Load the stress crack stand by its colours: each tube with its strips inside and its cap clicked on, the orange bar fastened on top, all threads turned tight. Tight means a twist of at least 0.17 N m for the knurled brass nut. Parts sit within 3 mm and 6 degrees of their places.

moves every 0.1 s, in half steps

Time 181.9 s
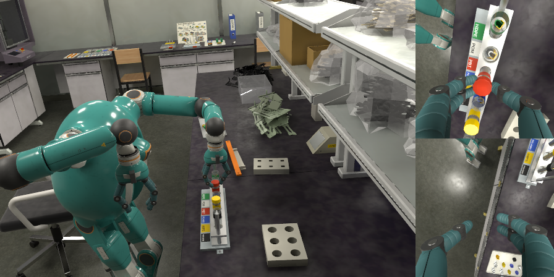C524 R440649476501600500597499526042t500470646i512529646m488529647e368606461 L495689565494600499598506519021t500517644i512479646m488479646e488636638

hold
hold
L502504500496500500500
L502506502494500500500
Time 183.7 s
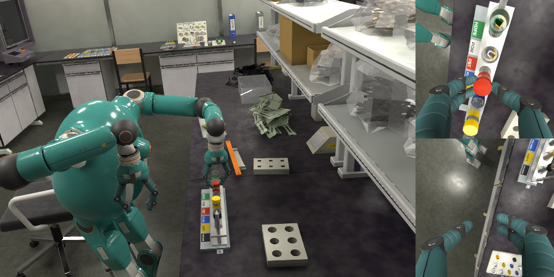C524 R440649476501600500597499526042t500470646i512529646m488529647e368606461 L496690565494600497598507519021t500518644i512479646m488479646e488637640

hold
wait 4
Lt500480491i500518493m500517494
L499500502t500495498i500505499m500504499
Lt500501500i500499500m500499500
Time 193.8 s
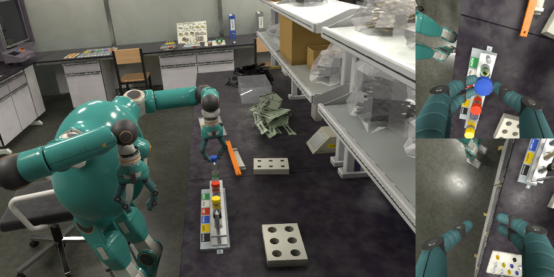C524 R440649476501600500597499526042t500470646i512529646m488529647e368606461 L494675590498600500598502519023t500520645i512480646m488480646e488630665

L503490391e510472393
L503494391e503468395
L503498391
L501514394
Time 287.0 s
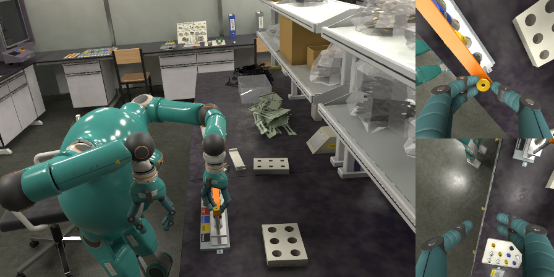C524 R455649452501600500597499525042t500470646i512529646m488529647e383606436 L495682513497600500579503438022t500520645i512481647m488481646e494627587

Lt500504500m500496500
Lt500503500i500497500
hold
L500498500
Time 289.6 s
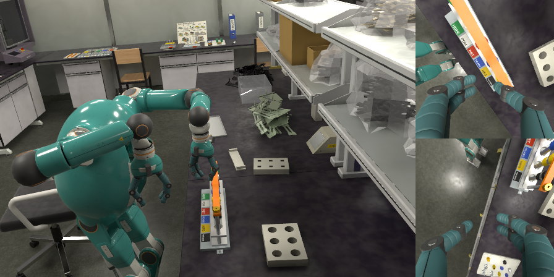C524 R449648484501600500595499531042t500470646i512529646m488529647e379606463 L486670547500600500583500444030t500524645i512476647m488477646e480620621

B496507503
B490514506
B484522508
B482527510
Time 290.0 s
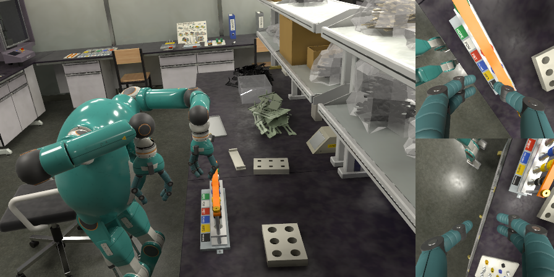C524 R449649490501600501594499533042t500470646i512529646m488529647e378606469 L485671554500600500584500445030t500524645i512476647m488477646e477620628

B482527510
B484523508
B489515505
hold
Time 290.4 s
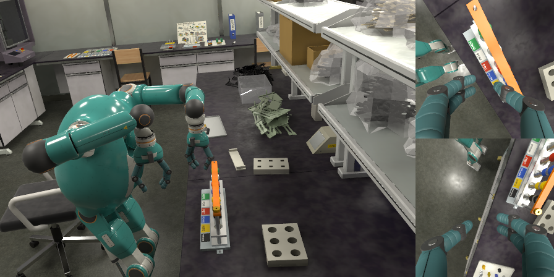C524 R447649504501600500594499535042t500470646i512529646m488529647e377606481 L481671569500600500585500447030t500524645i512476647m488477646e472620642

hold
hold
hold
hold
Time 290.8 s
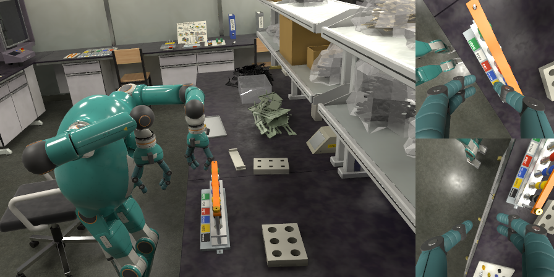C524 R448649503501600501594499535042t500470646i512529646m488529647e377606480 L482671568500600500585500447030t500524645i512476647m488477646e472620642

hold
hold
hold
hold
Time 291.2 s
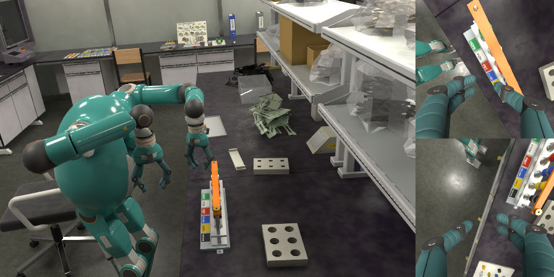C524 R447649503501600501594499535042t500470646i512529646m488529647e377606480 L481671568500600500585500447030t500524645i512476647m488477646e472620642

hold
E498500
E485500
E467500
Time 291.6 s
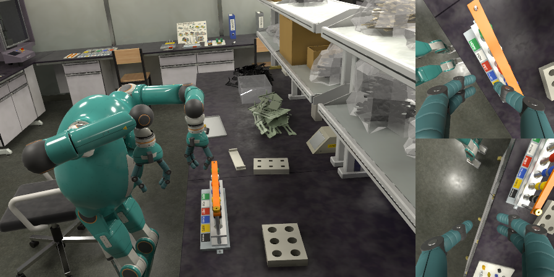C524 R447649504501600500594499535042t500470646i512529646m488529647e377606481 L481671569500600500585500447030t500524645i512476647m488477646e472620642

E457500
E465500
hold
hold
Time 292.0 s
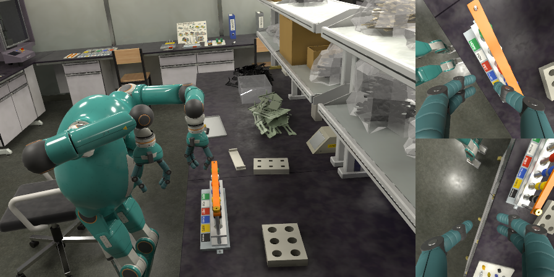C524 R447649504501600501594499535042t500470646i512529646m488529647e377606481 L481671569500600500585500447030t500524645i512476647m488477646e472620642

hold
hold
hold
hold
L500506526500494500500
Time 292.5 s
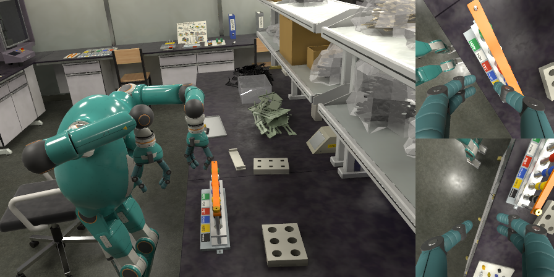C524 R447649503501600501594499535042t500470646i512529646m488529647e377606481 L481671569500600500585500448030t500524645i512476647m488477646e472620642

L499510556500486500500
L501514584500480500500
L501518600500474500500
L499520606500472502500
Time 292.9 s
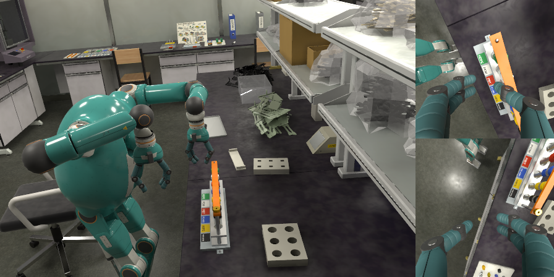C524 R447649504501600501594499535042t500470646i512529646m488529647e377606481 L481674588501600500593499463030t500524645i512476647m488477646e478622659

L497518607500472502500
L497518607502470500500
L499520606502470500500
L499520606500468502500
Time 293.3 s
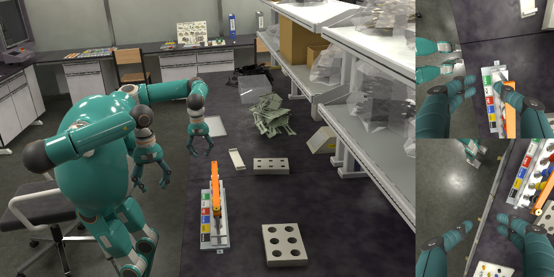C524 R447649504501600501594499535042t500470646i512529646m488529647e377606481 L480679612501600500599499485030t500524645i512476647m488477646e479625683

L499518606500468502500
L499520606502468502500
L499520606502466502500
L499520606500464500500
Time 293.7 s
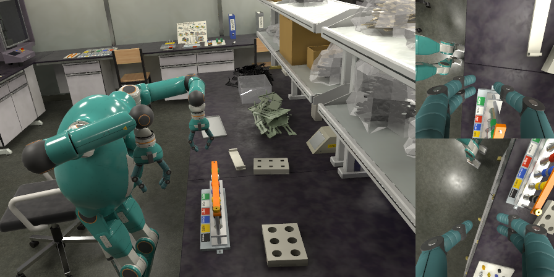C524 R447649504501600501594499535042t500470646i512529646m488529647e377606481 L480683636500600500599500511030t500524645i512476647m488477646e472626707

L499518606500464500500
L499518606500464502500
L499520606500464502500
L499520606502464500500
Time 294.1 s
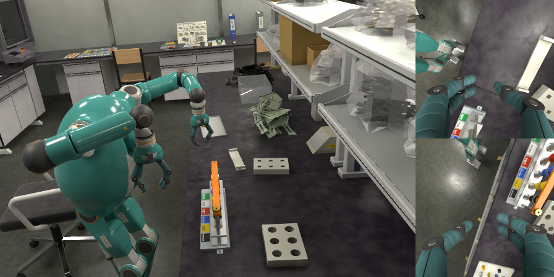C524 R447649504501600501594499535042t500470646i512529646m488529647e377606481 L479687660499600500592501538030t500524645i512476647m488477646e459625728

L499518606502464500500
L499518606500464500500e419464561
L499520606500462500500
L499520606500462500500
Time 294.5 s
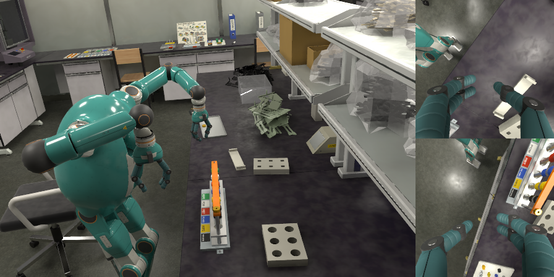C524 R447649504501600501594499535042t500470646i512529646m488529647e377606481 L479691683500600500578500563030t500524645i512476647m488477646e441618742

L497520607500462502500
L499518606500464500500
L501518606502464500500
L499520606502464500500
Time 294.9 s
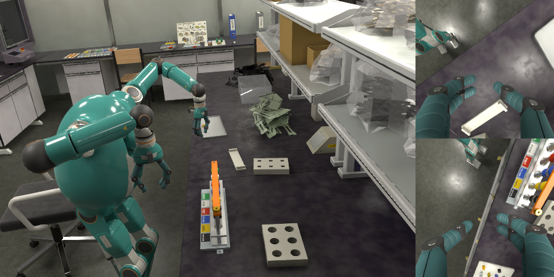C524 R447649504501600501594499535042t500470646i512529646m488529647e377606481 L479695707499600500557500582030t500524645i512476647m488477646e425611748

L499520606500462500500
L499520606500464500500
L499520606500466500500
L499520606500466500500
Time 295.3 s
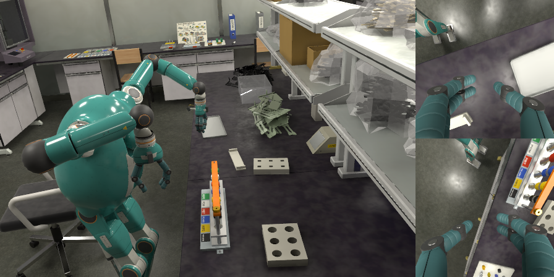C524 R447649504501600501594499535042t500470646i512529646m488529647e377606481 L478700731499600500532501595030t500524645i512476647m488477646e417606750

L499520606502464500500
L499520606502466500500
L499520606500468500500
L499522606500468500500
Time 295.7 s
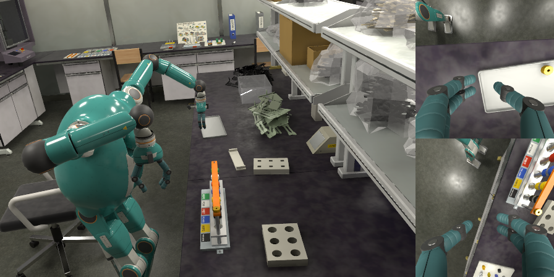C524 R447649504501600501594499535042t500470646i512529646m488529647e377606481 L478704754499600499506501600030t500524645i512476647m488477646e416606750

L499522606502470500500
L499522604502470500500
L499522604502470500500
L499524604500472500500
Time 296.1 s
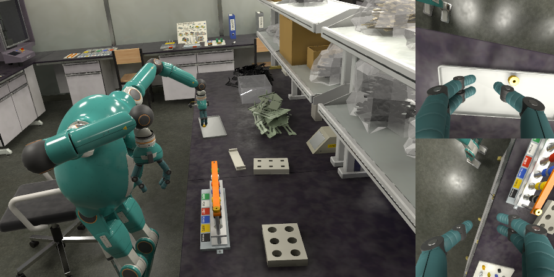C524 R447649504501600501594499535042t500470646i512529646m488529647e377606481 L478709778499600500483500599030t500524645i512476647m488477646e420612751

L499526600500474500500
L499526580502478500500e534546497
L501522556502484498500e528538496
L502510528502492498500e514520497
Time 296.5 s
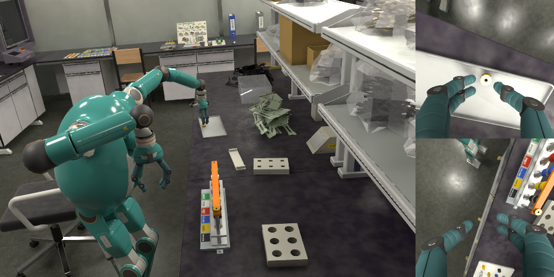C524 R447649504501600501594499535042t500470646i512529646m488529647e377606481 L477715793499600499469500595030t500524645i512476647m488477646e427622750

L499504508
hold
hold
L500502500
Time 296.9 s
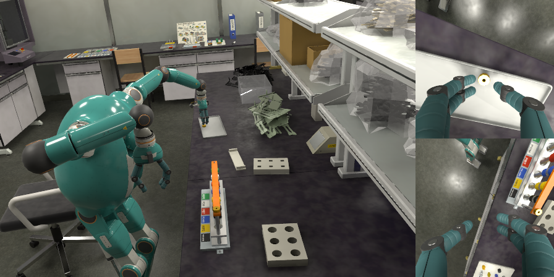C524 R447649504501600501594499535042t500470646i512529646m488529647e377606481 L478714794500600500469500595030t500524645i512476647m488477646e427623750

hold
L500510500
L498526500
L498530500500500502500
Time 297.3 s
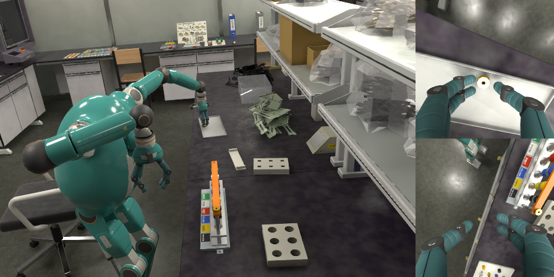C524 R447649504501600501594499535042t500470646i512529646m488529647e377606481 L477718794499600500469500595030t500524645i512476647m488477646e428625750

L500522500
L500510502
L500504500
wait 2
Rt500505500i500496501m500495500 Lt500492500i500508500m500508500
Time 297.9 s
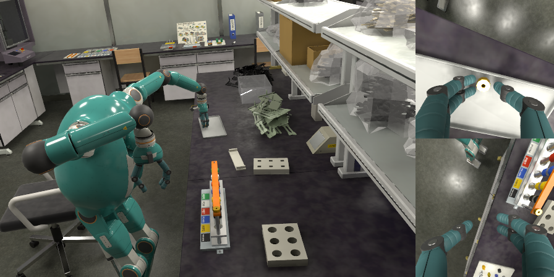C524 R447649503501600501594499535042t500470646i512529646m488529647e377606481 L477720794499600500469500595030t500524645i512476646m488477646e429627750

Lt500499500i500501500m500501500
Rt500505500i500496500m500495500 Lt500495499i500505499m500505499
Rt500503499 Lt500491497i500509498m500508498
Rt500507499i500495499m500495499 Lt500489497i500510498
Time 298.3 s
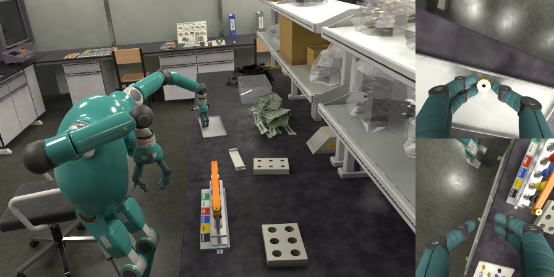C524 R447649503501600501594499535032t500475645i512525647m488524647e377606481 L478720794499600500469500595020t500518644i512480646m488482646e429627750

Rt500501500i500499500m500499500 Li500508498m500506498
Rt500499500 Lt500493498i500508498m500506498
Lt500494498i500507498
R506504501500492500500 Lt500493498i500508498
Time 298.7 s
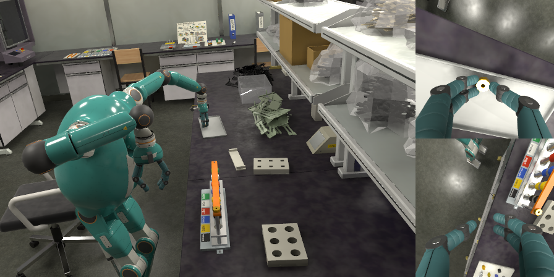C524 R447649503501600501594499535029t500476645i512523646m488523647e377606481 L477720794499600500469500595016t500516644i512482646m488483646e429627750

R518510504500478500500 Lt500493497m500507498
R529516506500464500500 L500490498t500494498i500507498m500505499
R537520507500450500500 L501470492t500493497i500508498m500506498
R541522509500442500500 L505452469500502500500t500495499i500505499m500504499
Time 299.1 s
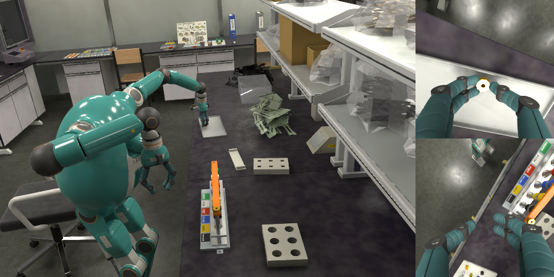C524 R453652505501600501581499558030t500476645i512523646m488523647e383609480 L477717793499600500469499595016t500516644i512482646m488484646e428624750

R541522507500440500500 L507446435500506500500
R537520505500440500500 L506452409500510500500
R535520505500440500500 L508460401500510498500t500494498i500506499
R533520507500440498500 L509466397498510500500
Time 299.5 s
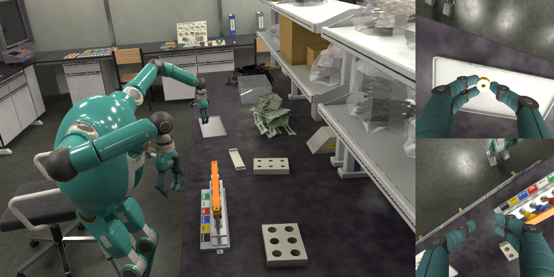C524 R461657506500600501547499588030t500476645i512523646m488523647e392614480 L479707776499600501475499597017t500517645i512482646m488484646e420611750

R533518507500440498500e531512505 L509470395498510500500
R533518507498440500500e529510506 L507472395498512500500
R531516507498440500500 L507472395498512500500
R531518505500440500500 L509476395498510500500
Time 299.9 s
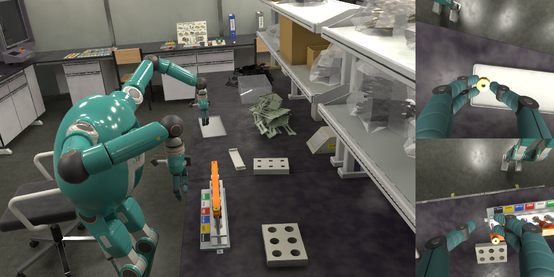C524 R469661508500600500503500600030t500476645i512523646m488523647e400617482 L481701752499600500483500599016t500517645i512482647m488484646e416606750

R531516505500440500500 L509474397498510500500
R531518505500440500500 L509476397498512500500
R529518508500440500500 L509478395498512500500
R531518507500440498500 L509478395498510500500
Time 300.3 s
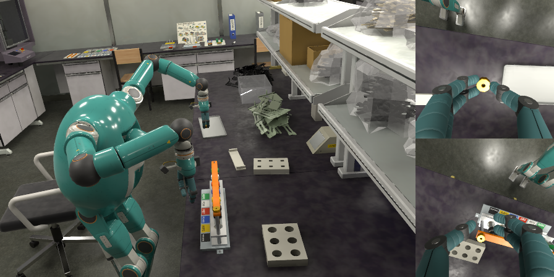C524 R475664509500600501458499591030t500476645i512523646m488523647e406621483 L483695729500600500492500600016t500517645i512482647m488484646e418607749

R531518505500440498500 L509478395500510500500
R533518505500440500500 L509478395500512500500
R533518507500440500500 L509478395498512500500
R535518507500440500500 L509480397498510500500e555520483
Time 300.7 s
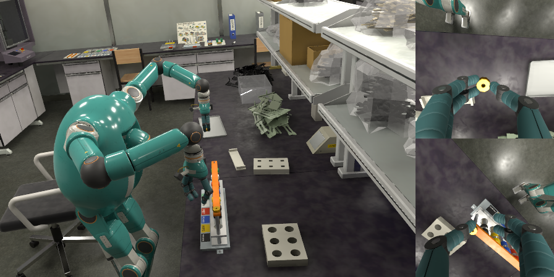C524 R482668511500600501422500563030t500476645i512523646m488523647e413625486 L485690706500600500500500600016t500517645i512482647m488484646e427612748

R537520507500440500500 L509480395498510500500e564520476
R539522507500440498500e532508517 L509478395498512500500
R541524509500440498500 L507482395498512500500
R539514507500446498500 L511476395498510498500
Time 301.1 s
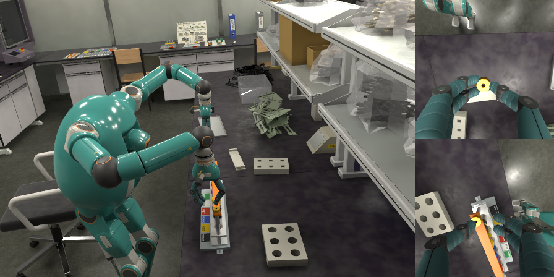C524 R491672512501600501402501522030t500476645i512523646m488523647e420627490 L487685683501600499509501600016t500517645i512482647m488484646e441616741

R531524507500456500500 L507484395500510502500
R522512504500472500500 L511480395500512500500
R510504501498488500500 L509480395498512498500
L507480395498510500500
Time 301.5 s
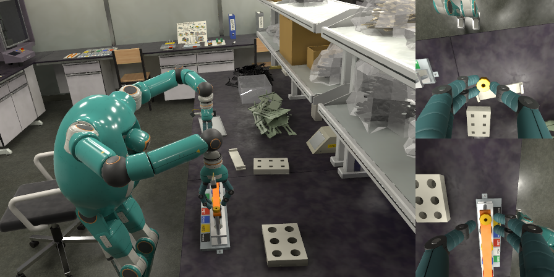C524 R496676513500600501400500499030t500476645i512523646m488523647e424629493 L489682659500600499517501598016t500517645i512482647m488484646e458621728

R498498500500500498500 L509480395500510500500
R500500500 L509482393500512500500
L509482393498512498500t500493497i500507497
L509482395498510498500
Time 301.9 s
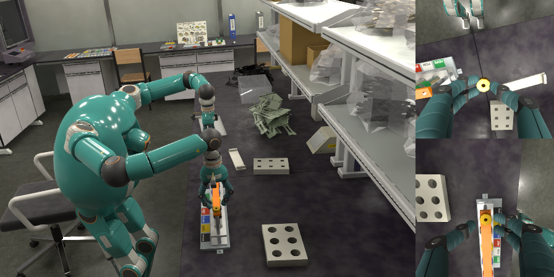C524 R496676513501600501400501499030t500476645i512523646m488523647e424629493 L491677636500600499526501597016t500517645i512482647m488484646e471623708

L509482395500510500500
L509484395500512500500
L509486395498512498500
L506492409498510498500
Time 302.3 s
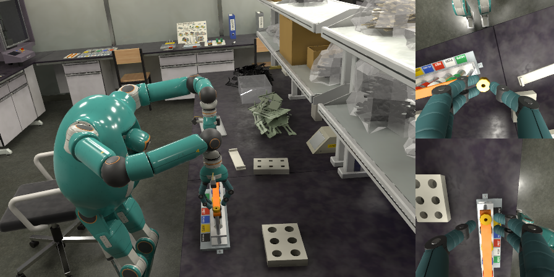C524 R496676513501600501400501499030t500476645i512523646m488523647e424629493 L494674613500600498534502594016t500516645i512482646m488484646e478623686

L504498431498508498500
L505502459
L503502484
L500502498500500500500
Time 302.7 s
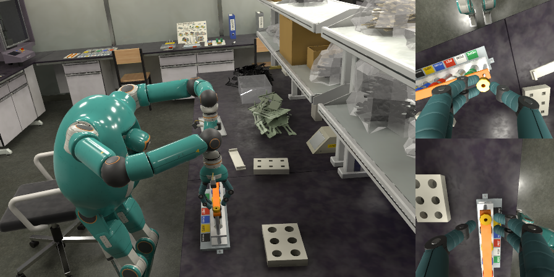C524 R496676513501600501400501499030t500476645i512523646m488523647e424629493 L495674602501600498537502593016t500516645i512482646m488484646e479623676

hold
L500500500
R500502500500498500500 L500506500500496500500
R500504500500492500500 L500518500502488500500
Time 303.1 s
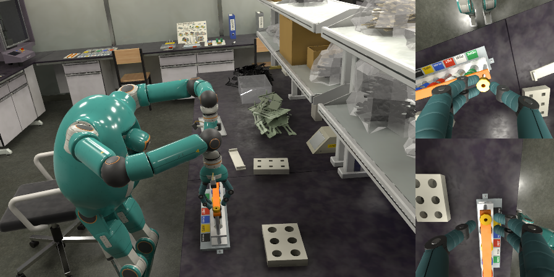C524 R496676513501600501400501498030t500476645i512523646m488523647e424629493 L494675602501600498535501594016t500516645i512482646m488484646e479623676

R500512500500488500500 L500526502502484500500
R500520500500488500500 L502528502502482502500
R500520500500488500500 L500526500502486502500
R500516500500492500500 L500518500
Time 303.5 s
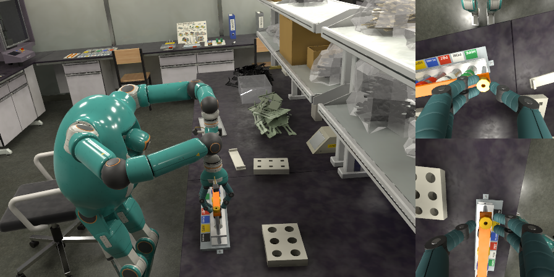C524 R496680513501600501401501489030t500476645i512523646m488523647e424631493 L495681602500600500524500597016t500516645i512482646m488484646e479626675

R500510500500496500500 L500512500
L500510500
L500506500
hold
Lt500492497i500507498
Lm500505499
Li500508498
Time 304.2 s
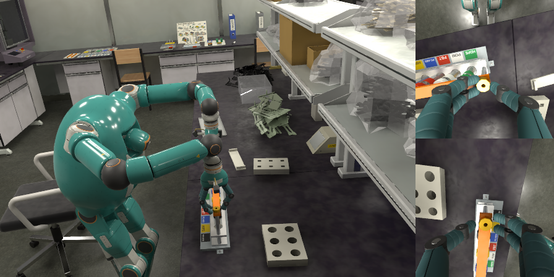C524 R496681513501600501401501488030t500476645i512523646m488523647e424631493 L494682603500600500524500597016t500516645i512483646m488484646e479627675

Rt500507500i500492500m500492500 L500502500500512500500t500491497m500506499
Rt500501500i500499500m500499500 L500502500500534500500
R502500500500504500500t500504499i500496499m500496499 L502502500500560500500
R502500500500510500500t500504501i500495500m500495500 L502502498500584500500
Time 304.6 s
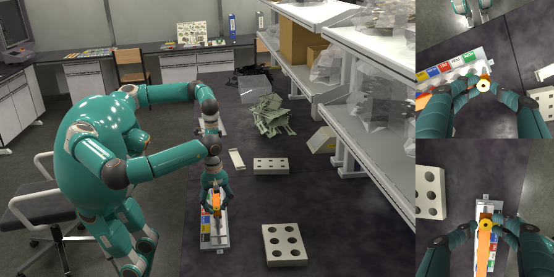C524 R496681513501600501401501489024t500479645i512520646m488520646e424632493 L495682602500600499547500588015t500516645i512483646m488484646e479627675

R500498500500534500500t500503501i500496500m500495500 L502502498500600500500
R500498498500572500500t500503500i500496500m500496500 L500502498500606500500
R500500498500598500500i500499499m500499499 L500502498500604500500
R500500498500608500500t500505498i500497499m500496499e498496500 L500502496500604500500
